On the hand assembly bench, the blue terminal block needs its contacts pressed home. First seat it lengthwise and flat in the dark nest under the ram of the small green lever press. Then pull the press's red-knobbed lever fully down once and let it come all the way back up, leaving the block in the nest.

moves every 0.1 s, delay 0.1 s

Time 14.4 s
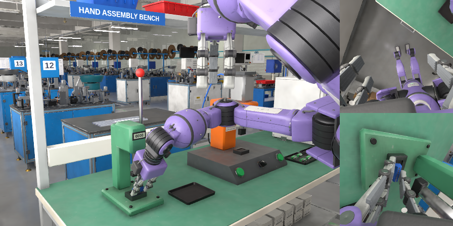C509 R476609498468582548450443565016e557546525 L527511415500600500512500599128e547490343

hold
hold
R497501503
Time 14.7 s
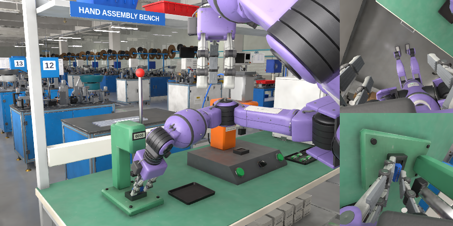C509 R476609498468582548450443565016e557546525 L527511415500600500512500599128e547490343

R494502506
R495503505
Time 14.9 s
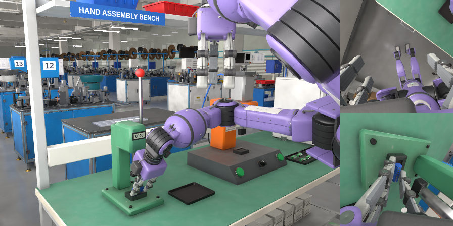C509 R475609499468582548450443565016e557546525 L527511415500600500512500599128e547490343

R498503503500500501500
R499502502
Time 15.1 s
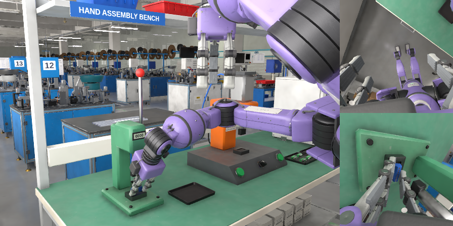C509 R474610500468582548450443565016e557546525 L527511415500600500512500599128e547490343

hold
hold
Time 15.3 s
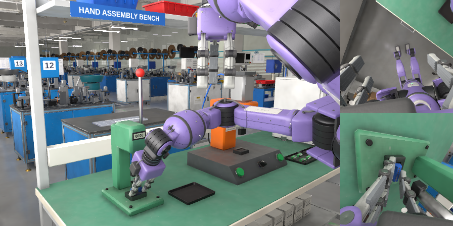C509 R474610500467582548451442565016e557546525 L527511415500600500512500599128e547490343

hold
R500500502
R500499502
R500500502
hold
R500501501
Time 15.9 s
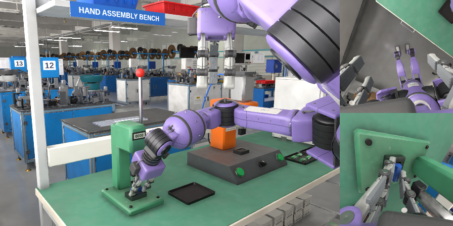C509 R474610500467582548450442565016e557546525 L527511415500600500512500599128e547490343

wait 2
R500501501499500500510
R500501501499500500505
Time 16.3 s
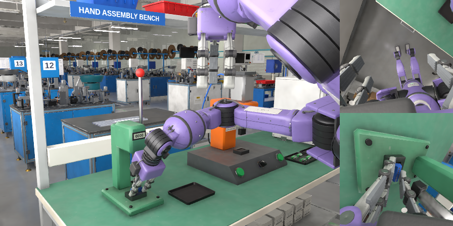C509 R474610500467582548451442565016e557546525 L527511415500600500512500599128e547490343

hold
hold
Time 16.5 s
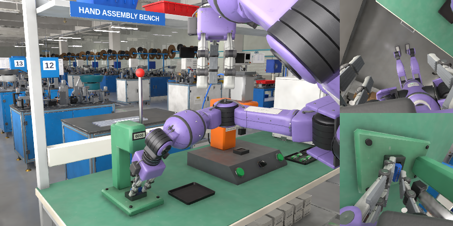C509 R474610500467582547451443565017e557546525 L527511415500600500512500599128e547490343

hold
R499500503
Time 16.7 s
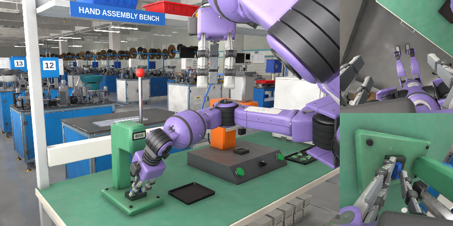C509 R474610500467582547451442565020e557546525 L528511415500600500512500599128e547490343

hold
hold
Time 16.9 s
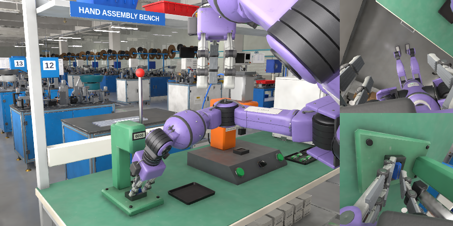C509 R474610500467582547450443565019e557546525 L527511415500600500512500599128e547490343

hold
hold
R506490496
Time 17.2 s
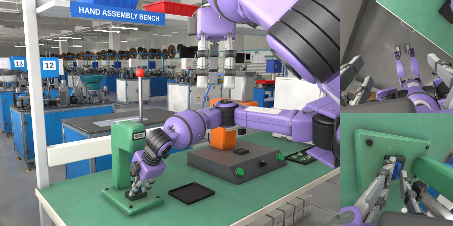C509 R474610500467582547450443565019e558546525 L527511415500600500512500599128e547490343

R513479490499500500530
R523467489496500502500
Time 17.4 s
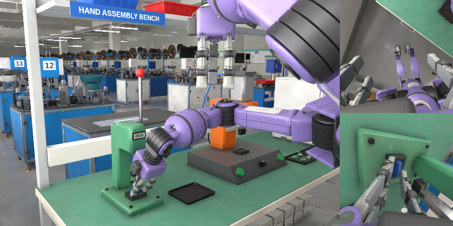C509 R477606498467582547451443566021e558545526 L527511415500600500512500599128e547490343

R531463492492500504500
R537464501489499506500e538478533
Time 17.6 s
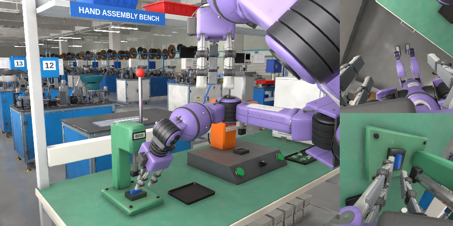C509 R483598496464583542452445569025e564541531 L527511415500600500512500599128e547490343

R540468509487499507500e550478537
R541470513485499507500e559480537
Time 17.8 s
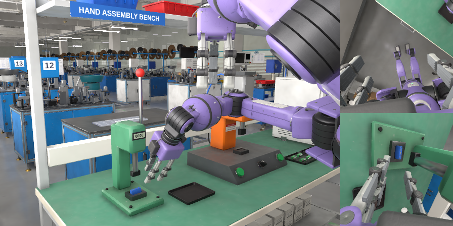C509 R492591498459585534455449573050e574536539 L527511415500600500512500599128e547490343

R540470515484499507500e566479533
R536467515484499508500
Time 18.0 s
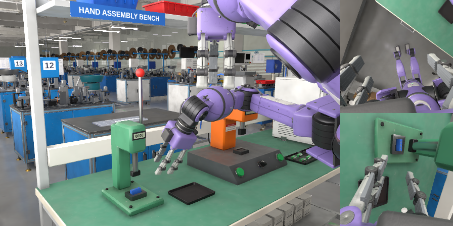C509 R501584501453585524457455578050e589531546 L527511415500600500512500599128e547490343

R530462515484499508500
R517457516484498508500
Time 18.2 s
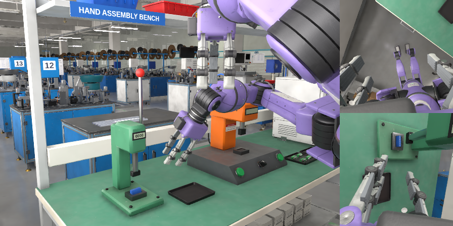C509 R507576504447584513460461583050e604527550 L527511415500600500512500599128e547490343

R503453516484498508500
R491452516485499507500
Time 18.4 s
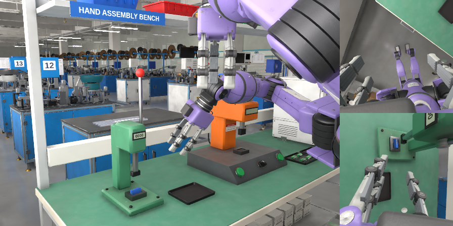C509 R509566508442581503461469587050e615524552 L528511415500600500512500599128e547490343

R483452515486499507500
R480452514487499507500
